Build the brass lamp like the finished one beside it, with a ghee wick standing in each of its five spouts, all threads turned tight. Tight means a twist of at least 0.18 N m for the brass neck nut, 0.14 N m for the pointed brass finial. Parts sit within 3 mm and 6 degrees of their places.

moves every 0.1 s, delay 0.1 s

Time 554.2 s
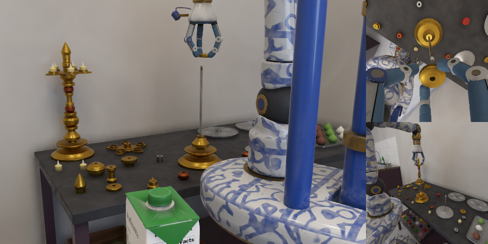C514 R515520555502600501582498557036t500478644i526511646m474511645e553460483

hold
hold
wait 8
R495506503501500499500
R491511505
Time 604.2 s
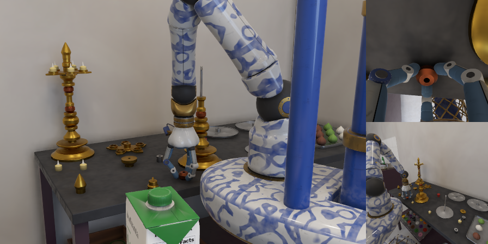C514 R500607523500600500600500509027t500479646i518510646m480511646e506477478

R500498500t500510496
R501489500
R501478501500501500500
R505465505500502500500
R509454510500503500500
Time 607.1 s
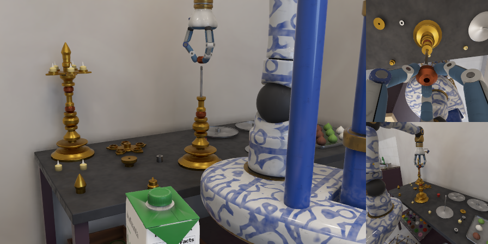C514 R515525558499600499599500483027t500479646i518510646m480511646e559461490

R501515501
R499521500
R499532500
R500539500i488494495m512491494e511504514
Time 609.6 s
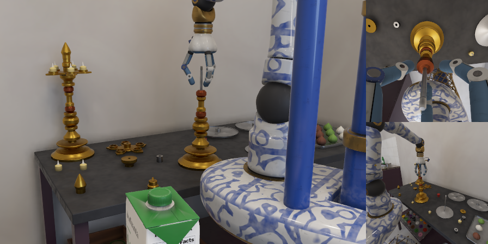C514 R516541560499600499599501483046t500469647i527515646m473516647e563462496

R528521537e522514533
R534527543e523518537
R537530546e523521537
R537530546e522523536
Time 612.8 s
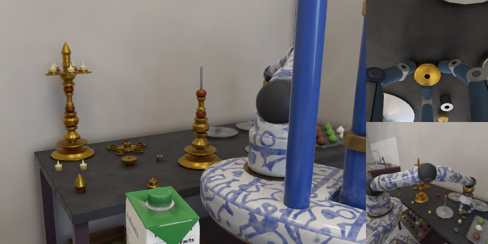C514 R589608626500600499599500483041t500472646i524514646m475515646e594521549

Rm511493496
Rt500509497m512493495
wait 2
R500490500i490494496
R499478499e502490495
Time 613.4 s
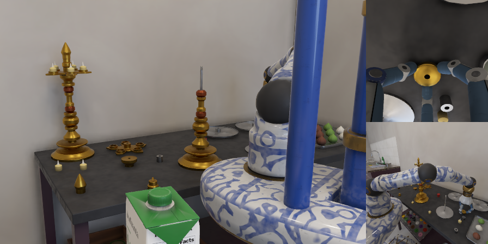C514 R589608626500600499599500483037t500474645i523513645m477514645e594521549

R497466496501499500500e503481492
R492458492500496500500e501474489
R482454482500491500500e500464483
R473453474500487500500e500459477
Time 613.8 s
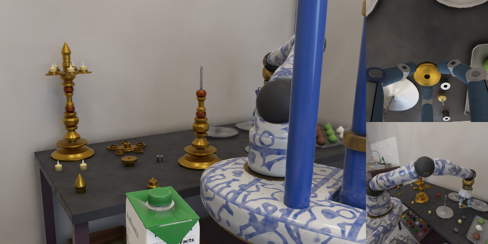C514 R586593623500600500599500488037t500474645i523513645m477514645e594513546

R468451468500485500500e498458474
R466450466499484500500e495460473
R466450465499483500500e493463472
R466450465499483500500i489496496m511492496e491466472
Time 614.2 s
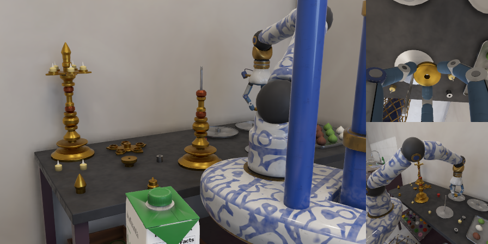C514 R572572610501600501599499510037t500474645i523513645m477514645e593495534

R466450466499484500500e489469473
R465449466499484501500e488472473
R465449466499483501500e487475474
R466450466499483500500e485478475
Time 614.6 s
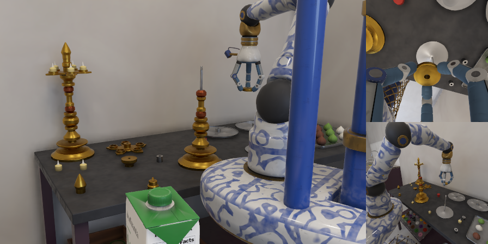C514 R558551595500600501594499534037t500474645i522513645m477513646e589480522

R466450466499484500500e484480476
R465451465498484501500e484482477
R462457462498483501500e484484478
R459465460499482500500e484486477
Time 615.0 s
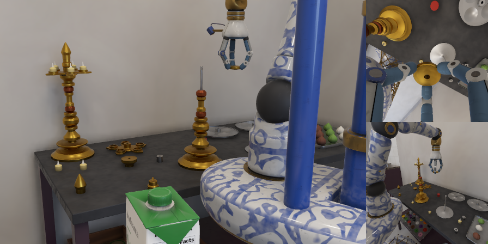C514 R542530581500600501583499556037t500474645i522513645m476513646e582471510

R457479458499483500500e485488478
R458491459499485500500e488491481
R468498468499489501500
R478499478499493501500
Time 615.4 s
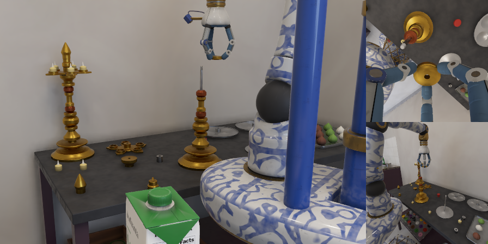C514 R524523564501600501568499574037t500474645i522513645m476513646e575465501

R489499489i491494497m513493495
hold
hold
Ri489495496
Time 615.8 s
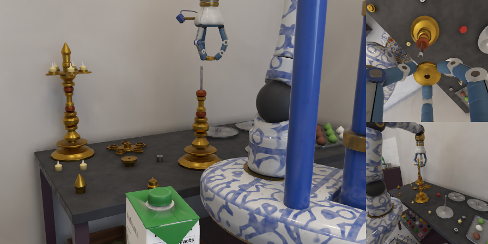C514 R520523560500600500564500576037t500474645i523513646m477514646e573464498

R498500499500499500500
R492502497500499499500
R486504495499500498500
R486505495499500498500
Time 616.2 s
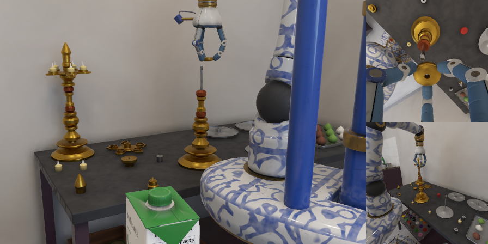C514 R518523559501600500564499577037t500474645i523513646m477514646e572464499

R491506496500500498500
R496507498500500499500
R498508500
R500510501
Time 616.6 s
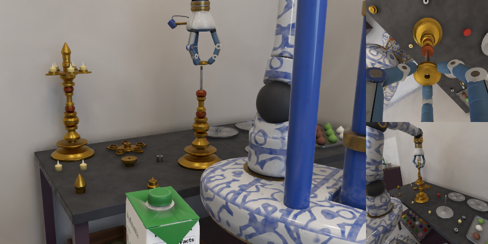C514 R515526558504600499564498577037t500474645i523513646m477514646e569464500

R501513500m511492495
R500523500e504502505
R500531500e505503508
R501531500e503503507
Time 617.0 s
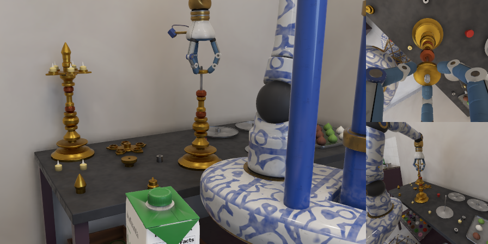C514 R515535558504600499564499577037t500474645i523513646m477514646e570464501

R500525500e502502506
R500518500e501502505
R501513500t500506498i491497497m509494496
R500507500t500502499i497499499m503498499
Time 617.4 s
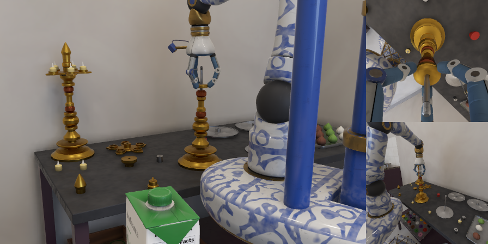C514 R515545558504600499564499577037t500474645i523513646m477514646e571466504

Rt500499500i501500500m499500500
Rt500499500i501501500m499501500
Rt500498500i502501500m499501500
Rt500498500i502501500m499501500
Rt500495500i505503500m495503500
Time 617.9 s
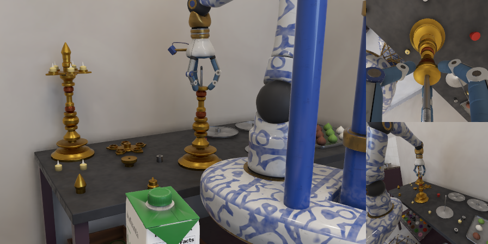C514 R515546558503600499564499577041t500471646i525514646m475515646e571466504

Rt500495500
Rt500496501i504503501m496502500
Rt500497501
hold
Ri501501500m499500500
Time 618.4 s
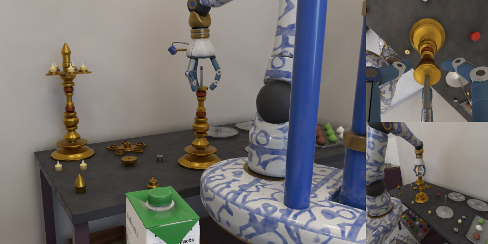C514 R515546558503600499564499577054t500465647i530518647m470518646e571466504

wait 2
R500490500
R499481499t500497500i503501500m497502500
R494479494500502500500t500495500i504502500m496502500
R488483489500503500500t500496500
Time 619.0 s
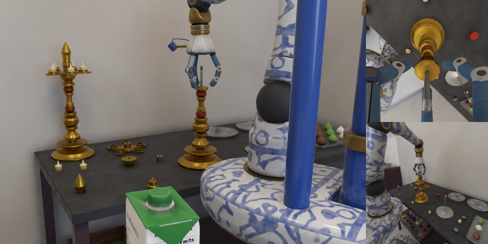C514 R514542558503600499564499577056t500464647i531518646m469518646e570465503

R476491480500505500500m498501500e488496492
R466502474500508500500e483497495
R460518479500510501500e480501508
R458531489500511501500e482507527
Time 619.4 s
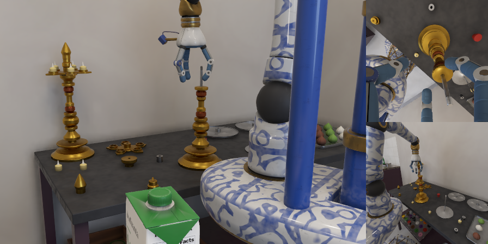C514 R505538550503600499570498572063t500460647i534520647m466520646e564463499

R458542498500511501500e481514542
R458548502500511502500e476520545
R459550504501511502500e471523542
R459550505501511502500e467525538
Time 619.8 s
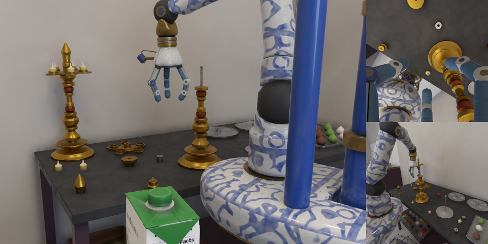C514 R487555548503600499581499559063t500460647i535520647m466520646e555469515

R459551505501511502500e463528534
R459551505501511501500e461530528
R462547504501510501500e462530522
R466542503501509502500e466528516
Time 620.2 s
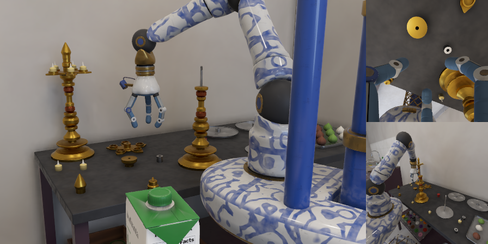C514 R469577550502600499589499545063t500460647i535520647m466520646e539481530

R474533503501507502500e474522511
R483522503501505501500e482515506
R492511502e492507503
R497504501501501501500
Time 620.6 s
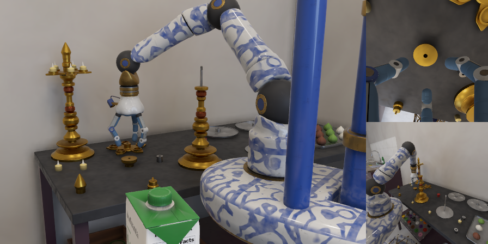C514 R457591551501600499594499535063t500460647i535520647m466520646e527491535

hold
hold
R500507500
R500515501
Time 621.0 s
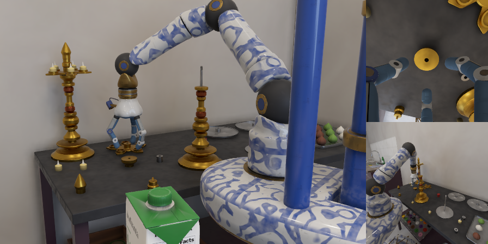C514 R457592551500600500594500534063t500460647i535520647m466520646e527492536

R499522501
R499524501
R499520501
R499515500t500503500i498499500m502499500
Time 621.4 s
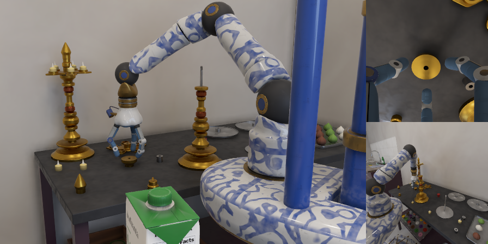C514 R456601552500600500594500534063t500460647i535520647m466520646e524495537

R500509500t500508500i493496500m507496500e499506504
R500504500t500501500i498499500m502499500
Rt500505499i493496499m507496499
Rt500504500i497498500m503499500
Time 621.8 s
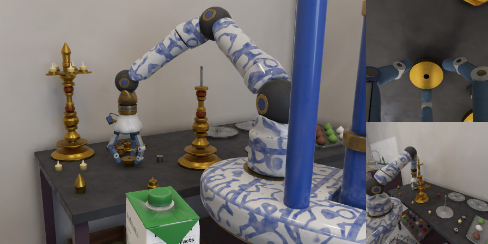C514 R456605552500600500594500535054t500465647i531517647m470517646e523498539

Ri496498500m504498500
Rt500499500i500500501m500500501
Rt500503498i494497498m506496498
Rt500508497i489494496m511493496
Rt500511497i487492495m514492495
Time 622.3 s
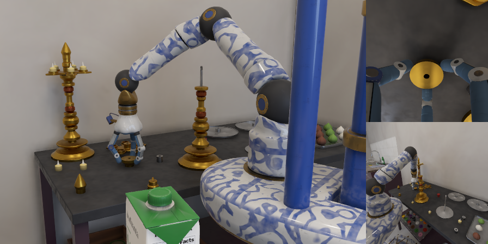C514 R456605552500600500594500535049t500467646i527516647m472516647e523498539

Rm513493495
R500498500
R501489500
R503477500500501500500i487494495
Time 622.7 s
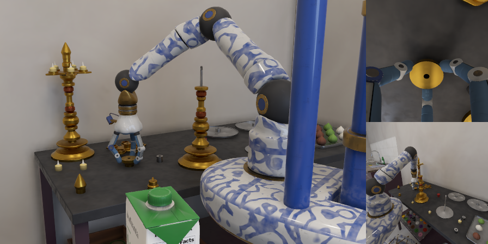C514 R456605552500600500594500535046t500468646i527515646m474516646e523498539

R511464500500507500500m511492496
R519453501500512500500e525470485
R527444501500516500500e531466480
R531440501499519499500e533464474
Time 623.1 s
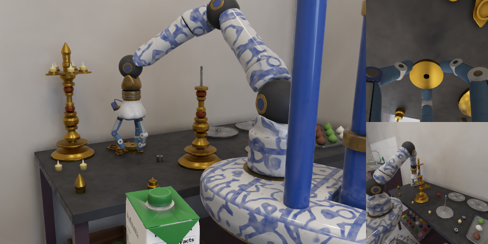C514 R460591552500600500597500526046t500468646i526515646m473515646e530489534

R532439501499520499500e531465469
R532439502500520499500e529468465
R532439501500520499500e526472462
R532439501499520499500i489493496m512493495
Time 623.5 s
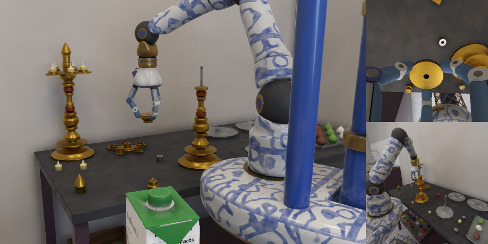C514 R474565553500600501600501497046t500468646i526515646m473515646e543473521

R532438502499521499500
R532438502499521499500
R532440501499520499500
R534444502499519499500
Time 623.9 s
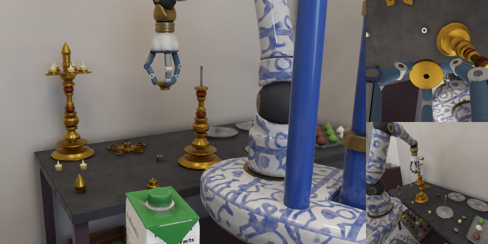C514 R488538553500600500594501467046t500468646i526515646m473515646e551464502

R538458502500518499500
R542474502500517499500
R538487502499513499500
R529495502499509500500
